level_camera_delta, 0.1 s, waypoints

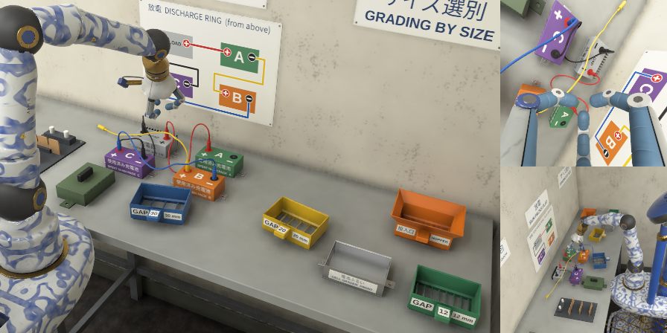R -209 639 1272, -3 89 45, 39 -41 83, 22, tips 0 -19 133, 16 9 132, -16 9 133. Base. Camera 1690, 3 54 84, 100 -6 0

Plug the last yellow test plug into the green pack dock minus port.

R461501535496460483499t500500500i500500500m500500500 B500500500
